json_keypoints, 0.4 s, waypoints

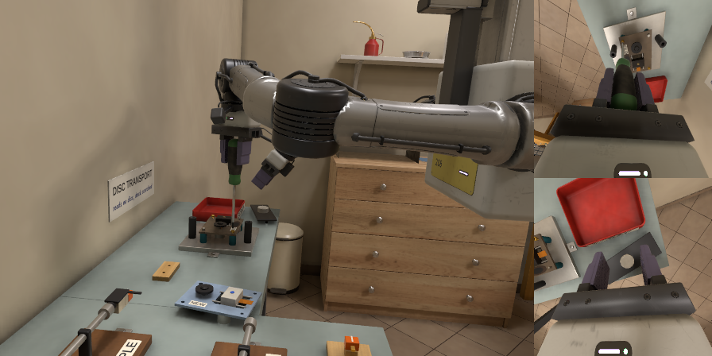R 493 -309 108, 56 -14 -82, -23 -97 0, 50. L 546 -35 213, 0 1 -100, 90 -44 0, 29. Base. Camera 461 836 350, 1 -98 -20, -100 -3 5
{"right": {"points": [425.4, -293.0, 206.3, 500.8, -275.6, 108.2, 484.6, -343.3, 108.5]}, "left": {"points": [545.6, -36.1, 333.2, 567.6, -46.1, 213.1, 523.7, -24.3, 213.3]}, "base": [0.0, 0.0, 0.000]}

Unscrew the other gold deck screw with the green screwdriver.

{"right": {"points": [425.9, -293.3, 206.2, 500.5, -275.8, 107.5, 484.3, -343.5, 107.8]}, "left": {"points": [545.1, -35.1, 333.5, 547.3, -44.7, 213.4, 544.4, -24.5, 213.5]}, "base": [0.0, 0.1, 0.000]}
